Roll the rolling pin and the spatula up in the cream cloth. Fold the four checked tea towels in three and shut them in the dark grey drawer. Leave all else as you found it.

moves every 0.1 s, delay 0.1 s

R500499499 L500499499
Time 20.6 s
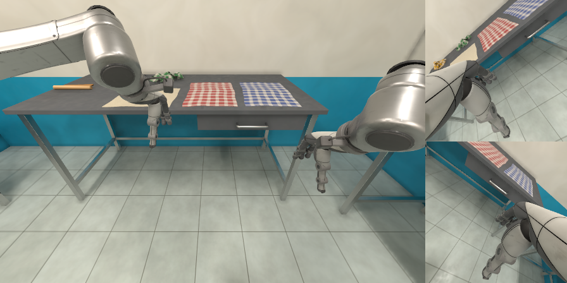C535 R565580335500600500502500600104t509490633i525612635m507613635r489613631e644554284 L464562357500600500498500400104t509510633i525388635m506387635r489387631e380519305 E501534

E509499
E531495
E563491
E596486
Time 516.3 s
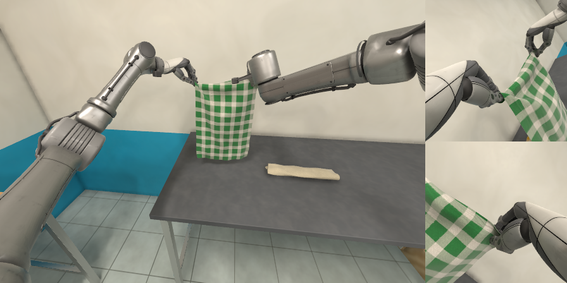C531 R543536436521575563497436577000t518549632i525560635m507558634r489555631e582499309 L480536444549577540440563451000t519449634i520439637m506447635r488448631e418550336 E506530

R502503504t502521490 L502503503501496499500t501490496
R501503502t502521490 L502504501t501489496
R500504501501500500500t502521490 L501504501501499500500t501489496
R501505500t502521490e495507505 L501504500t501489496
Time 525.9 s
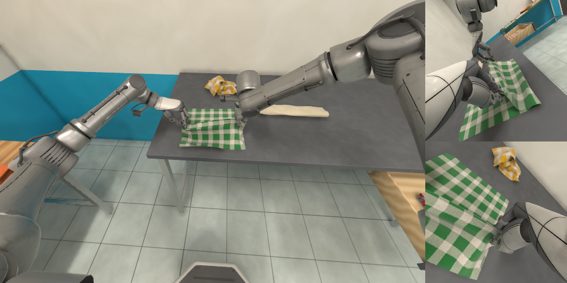C549 R530628393505597476507524597000t519549632i525560635m507559634r489555631e583525329 L467628393529596501405529495000t518450634i526441637m506446635r488448631e394589315 E503548

R502517510495501501500t502520490 L501516510501502502500t501488495
R502516509495501501500t502520490 L502516508501502502500t501488495
R502514508495501501500t502520490 L501512506500502501500t501488495
R502510506495500501500t502520490e487517504 L501508504500502501500t501488495
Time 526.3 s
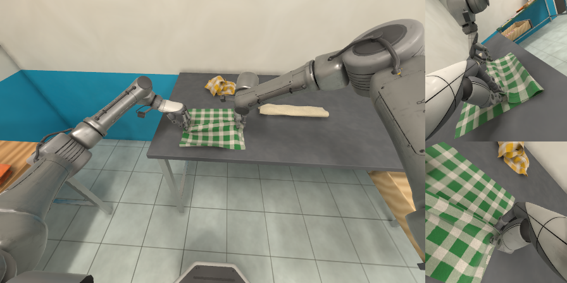C549 R530636398504595468507532595000t519549632i525560635m507559635r489555631e579533331 L467636398527596500404527499000t518450634i527441637m506446635r488448631e401590318 E503548

R501505503496500500500t501519491i497485494m499493497 L501505503501502501500t501489496
Rt500509496i498491497m499496499r500503500 Lt500496498i498507497m500499499r500496500
R501499499t499496501i500498499m499501500r500506500 L500498499500501501500t499506500i498500498m501494500r500491500
Rt498490502i500502500m500503500r500507500 L500498499t498511500i498497498m501492500r500491500
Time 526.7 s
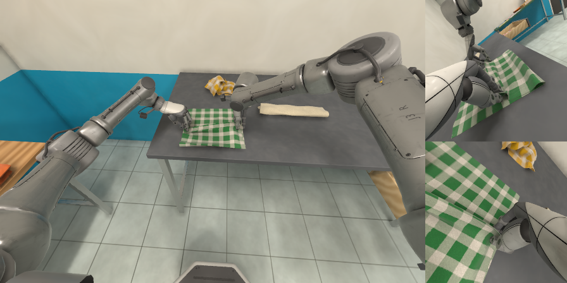C549 R530639400503592462507538592000t518549632i524560635m507559635r489555631e575537332 L467639400527596500404527501000t518451634i527441637m506445635r488448631e404590320 E503548

Rt498489502i500502500r500505500 Lt498510500m500493500r500493500
Rt498492502
Rt499496501i500503500m500503501r500503500 Li500498500r500497500
R500498499t499497500i500504500m500504500r500504500 Lt499504500i500496500m500497500r500495500
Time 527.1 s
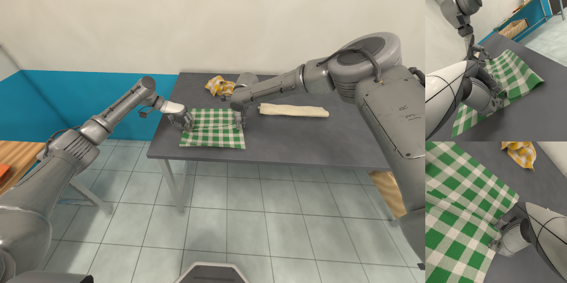C549 R530639400503593462507537592008t516538634i525562635m506562635r489562631e575537332 L467639400526597499403526502008t517462634i525438635m506437635r488438631e405589321 E503548

Rm500503500 L501498499r500496500
Rr500502500
Rt500498500i500501500m500502500r500502500 L501498499t500503500i500497500m500497500r500497500
R501498499t500497500i500503500m500503500r500503500 L500497499
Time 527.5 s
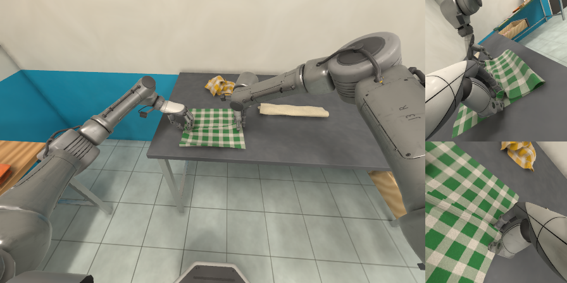C549 R530639400503593462507537592015t516535634i525566635m506566635r489566631e575537332 L467639400526597499403526502015t516465634i525434635m506434635r488433631e405589321 E503548

R501497500 L500496499t499503500i500497500m500497500r500497500
R501496500t499496500i500505500m500504500r500505500 L501496500t499504500i500496500m500496500r500496500
R500495500t500498500i500502500m500502500r500502500 L501496500
R501495500t499496500i500504500m500505500r500504500 L501495500t499504500i500495500m500495500r500495500
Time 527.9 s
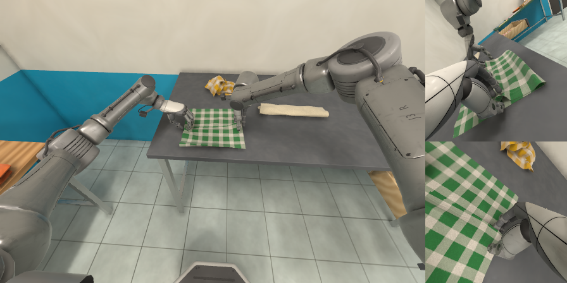C549 R530638400503593462507537593021t515532634i525569635m506569635r489570631e575537332 L467638400526597499403526502023t515469634i525430635m506430635r488429631e405589321 E503548

R501495501t500498500i500501500m500502500r500501500 L501494501i500497500m500497500r500497500
R501494501t499495500i500504500m500504500r500504500 L501494501500499500500t499505500i500495500m500495500r500495500
R501493501t500498500i500502500m500501500r500502500 L501493501500498500500t500503500i500497500m500498500r500498500
R501492502t499496500i500505500m500504500r500505500 L500492502t499505500i500495500m500495500r500495500
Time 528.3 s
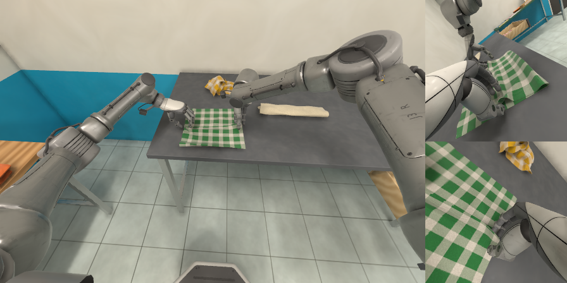C549 R530636401503593462507537592029t515528634i525573635m507573635r489574631e575536332 L467636401526597499403526501032t515473634i525425635m506425635r488424631e405588322 E503548

R501491502t500499500i500502500m500502500r500502500 L500491502501499500500t500503500i500498500m500497500r500498500
R501491501t499496500i500504500m500505500r500504500 L501490501500498500500t499505500i500495500m500495500r500495500e501493504
R501489500501500501500t500498500i500501500m500501500r500501500 L501488500500497500500t500502500i500498500m500498500r500498500
R500485498503500501500t499495500i500504500m500504500r500504500 L501484498500495500500t499505500i500495500m500495500r500495500
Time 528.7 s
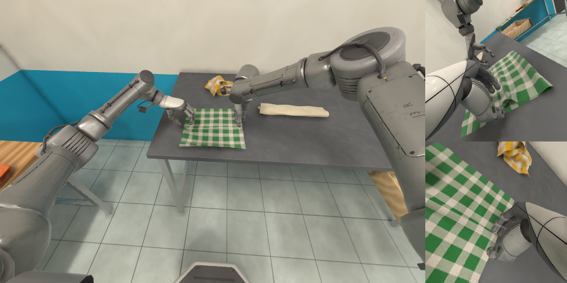C549 R531633403503593462507537593036t514525634i525577635m507577635r489578632e575535332 L467633402526597500404526499042t514478634i525420635m506420635r488420631e404586322 E503548

R501481496505500500500t500498500i500501500m500501500r500501500 L501482496500493499500t500502500i500498500m500498500r500498500
R500479495506500500500t499496500i500504500m500504500r500504500e505482496 L500479496501491499500t499505500i500495500m500495500r500495500
R500479495507500501500t500499500i500501500m500501500r500501500 L500479496501491499500t500502500i500498500m500498500r500498500
R501482496506499501500t499496500i500504500m500504500r500504500 L500483497500492499500t499505500i500495500m500495500r500495500
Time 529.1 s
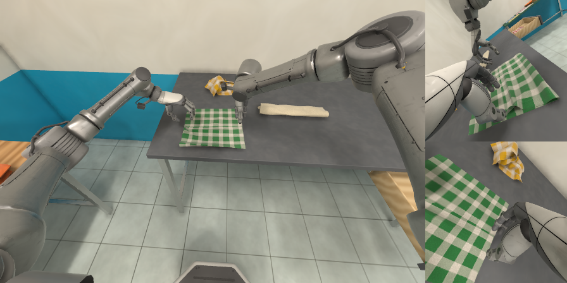C549 R530626402503595468507531595043t514521634i525580635m507580635r489581632e578528330 L467626402527596503404527489050t513482634i525416635m506416635r488415631e398585319 E503548

R502487497505499500500t499493500i500507500m500507500r500507500 L501487498500493499500t499505500i500495500m500496500r500495500
R501494498t499492500i500508500m500508500r500508500
hold
hold
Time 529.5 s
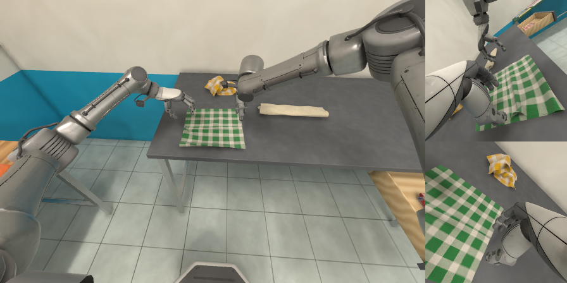C549 R530620402503597476506524597057t513514634i525588636m507588635r489588632e581523329 L467620402527596506406528480061t512488634i525410635m506411635r488410631e394585317 E503548

L500499498
R501499497502500500500t500498500i500502500m500502500r500502500 L500499497500497500500t500501500i500499500m500498500r501499500
R501498493505500500500 L501499494501491500500
R501498489507500500500 L501499490501486499500t500502500i500498500m500498500r500498500
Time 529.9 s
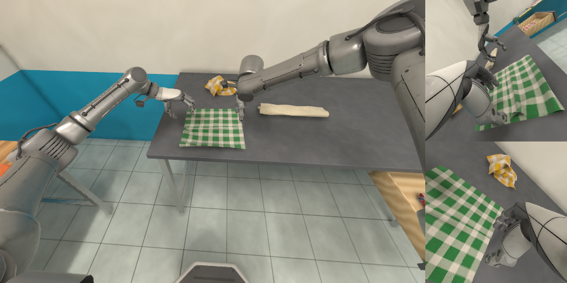C549 R530620401503597476506523597062t512512634i525590635m507590635r489591632e582523328 L467620401527596506406528478063t512488634i525410635m506410635r488409631e393585316 E503548

R500499486508500500500t500499500i500501500m500501500r500501500e507495497 L502499487502485499500
R500500484508500500500t500498499i500502500m500502500r500502500e508497497 L502500486502484499500t500502500i500498500m500498500r500498500
R499501483507500501500e511501497 L502500485502484499500t500502500
R500501482507500501500t500497500i500503500m500503500r500503500e513504497 L503500484501485498500t500502500i500498500m500498500r500498500
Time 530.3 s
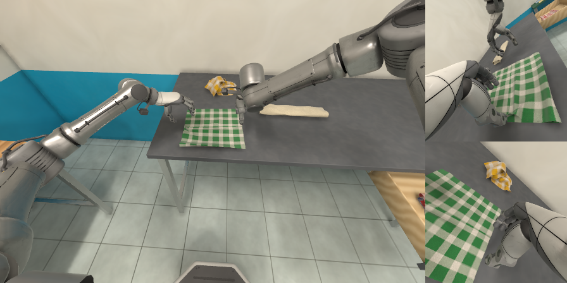C548 R530620397503599488506512599066t512510634i525592635m507592635r489593632e586520327 L468621397526596514414529459067t512490634i525408635m506408635r489407631e385589309 E503548

R500501481508500500500i500502500m500502500r500502500e513505497 L504500482501485498500t500502500m500498500
R500501479508500500500e513507497 L503501481502485499500t500502500i500498501r500498500
R500500478507500500500t500499500i500501500m500501500r500501500e512507497 L503500481502484499500t500502500m500498501r500498500
R500500479507499500500t500498500i500502500m500502500r500502500e511508498 L503500481501484499500t500502500i500498500r500498500e505527482
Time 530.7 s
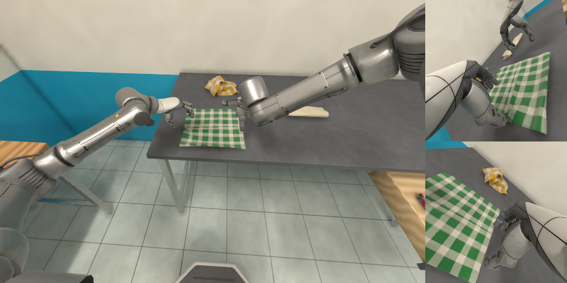C549 R530621390503600500506500600072t511507634i525595636m507595635r488595632e592521325 L468621391524595522426532441071t512492634i525405635m506405635r489405631e381596300 E503548

R500501479508499500500i500502500e511509498 L504500480501485499500t500502500m500498500r500498500
R499501478508500500500t500497500i500503500m500503500r500503500e508510499 L504501481502485499500t500503500i500498500m500498500r500498500
R499501478507500500500i500502500e508509499 L503501481502484499500
R499501479507500500500t500498500i500502500m500502500r500502500e506510500 L503500481501484499500t500502500i500498500m500498500r500498500
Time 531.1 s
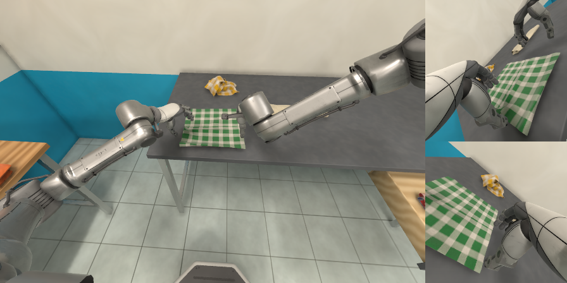C548 R529621382503599512505488599076t511505634i525597636m507597635r488598632e597524324 L469621383520594529442535426076t511495634i525403635m507403635r489402631e384609291 E503548

R500501480508500500500e503510501 L503501482501484500500
R500501481508500500500t500498500i500502500m500502500r500502500 L503501483501484500500t500502500i500498500m500498500r500498500
R499501482507500500500 L503501484501484500500m500498500r500498500
R499501483507500500500t500497500i500502500m500502500r500502500 L503501486501485500500t500503500i500498500m500497500r500497500
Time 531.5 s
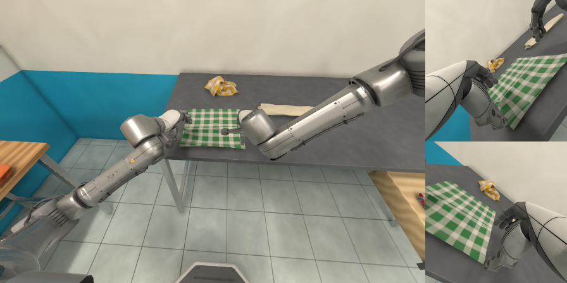C548 R529621374503597524505476597080t511503634i525599636m507599635r488600632e599528324 L470621376514593535463537415080t511497634i525401636m507401635r489400631e393621284 E503548

R499501484508499500500 L503501487501485500500m500498500r500498500
R500501487508499500500t500498500i500502500m500502500r500502500 L503500489501484500500t500502500i500498500m500498500r500498500
R500501489508500500500e497511503 L503501490501484500500i500498500
R500500492507500500500 L502501493501487500500t500501500
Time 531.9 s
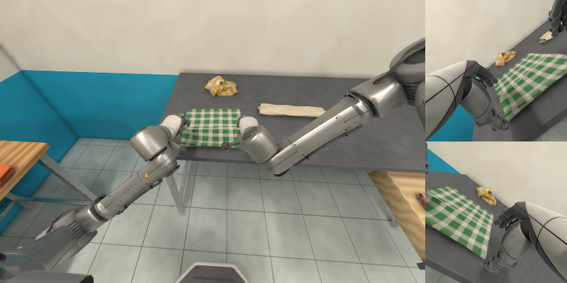C548 R529622368502594535505465594085t510500634i525601636m507601635r488602632e600534325 L470621371507592539484540410085t510500634i525399636m507398636r489398631e404629280 E503548

L501500497501493500500
R500500498
hold
L500500499
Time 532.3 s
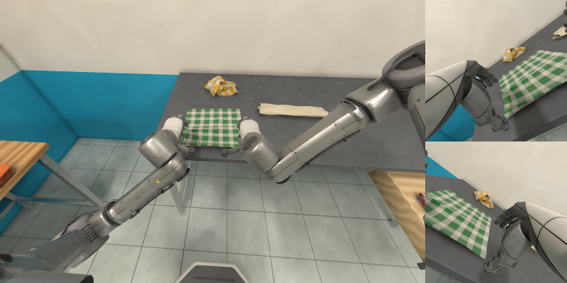C548 R529621366502591541505459591086t510500634i525602636m507602635r488603632e599536325 L471621369503591541496541409087t510501634i525397636m507398635r489397631e410633279 E503548

hold
hold
R499499499 L499500499
hold
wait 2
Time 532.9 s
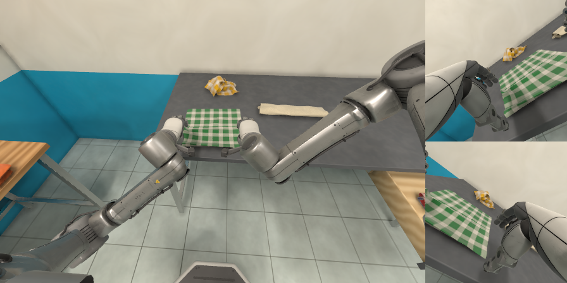C548 R528621366502591540505460591086t510500634i525602636m507602635r488603632e599536326 L470622369503591541495541409087t510501634i525397636m507398635r489397631e409633279 E503548

R500511498503500500500t500497500i500503500m500503500r500503500e502521501 L500511499502500500500t500502500i500497500m500497500r500497500
R499524497505500500500t500498500i500502500r500502500e502539502 L500524497505500500500i500498500m500498500r500498500
R498533496506500500500t499496500i500504500m500505500r500505500 L501533496506500500500t499505500i500496500m500495500r500495500
R498536496507500500500t500498500i500502500m500502500r500502500e495547500 L501537496506500499500t500502500i500499500m500498500r500498500e497510470
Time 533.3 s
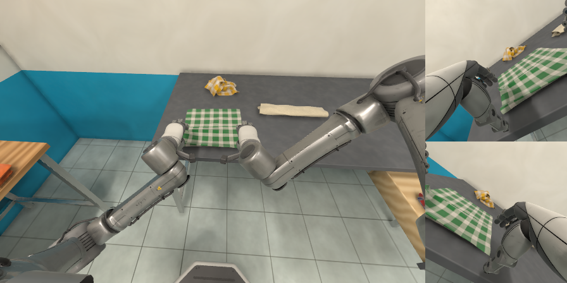C548 R528628366502590544505455589091t510497634i525605636m507605635r488605632e599544326 L470629369502589545495545411091t510503634i525395636m507395636r489395632e409634274 E503548

R498535496507500500500t499496500i500505500m499504500r500505500e497548497 L501536496507500499500t499504500i500496500m500495500r500496500e498509471
R499532497506500499500e501547493 L500532496506500500500i500496500r500496500e500507475
R500524498m500503500e501534493 L500525497504500500500t500503500
R501518498e499519496 L500518499
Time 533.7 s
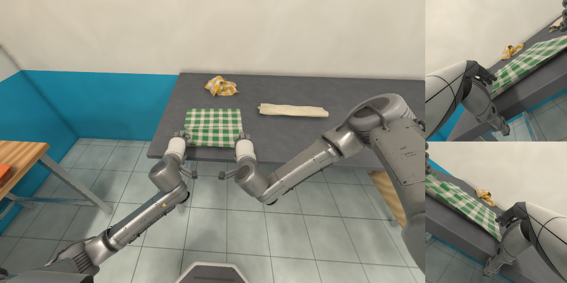C548 R527643365503585552504448585101t509493634i525611635m506609635r488610632e598564325 L471643368503585552496552415102t509508634i525389635m507390636r488389632e408638262 E503548

R501515499e498512498 L500515500
R500513499e497509499 L500512499
R500508499 L500509499
R500505499501500501500t500501500m500498500 L500505499t500498500m500501500r500501500
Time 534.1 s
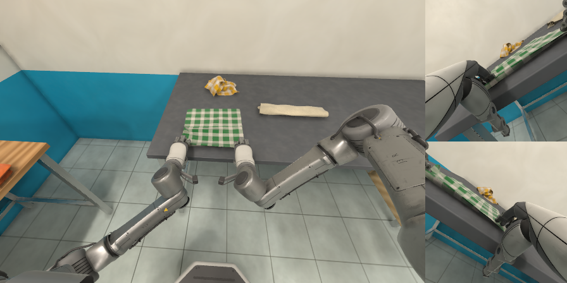C548 R528649365503585552504447585101t509493634i525610636m507610635r488611632e597571324 L471649368503585553496553415103t509508634i525389635m507389635r488389632e409639258 E503548

R500503498502500500500t500502500i500497500m500497500r500497500 L500503498501500500500i500502500m499500500r500503500
R500501497503500500500t501503500m500495500r500496500 L500502498503500500500t500494501m500503500r500505500
R500500497504500500500t501503500i500496500m500494501 L500502497504500499500t500499500i500501500m500502500r500501500
R500500496504500500500t500501500i500498500m500498500r500496500e501511496 L499501495504500499500t501497500i500504500m500505500r500503500
